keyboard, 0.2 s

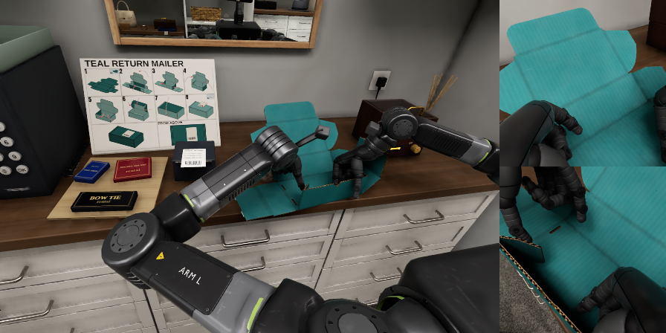R 292 457 553, -7 88 -47, -65 32 69, 34, tips 16 10 127, 16 73 129, 7 45 63, -10 43 56, -22 42 51. L 161 428 570, 47 88 9, 12 4 -99, 48, tips 14 -4 124, 15 -92 125, 6 -43 75, -10 -40 66, -22 -39 60. Base. Camera 485, 3 58 82, 100 -6 0

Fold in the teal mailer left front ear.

L> d8 r9 s10 k1 l1 x1 index -1 1 -1
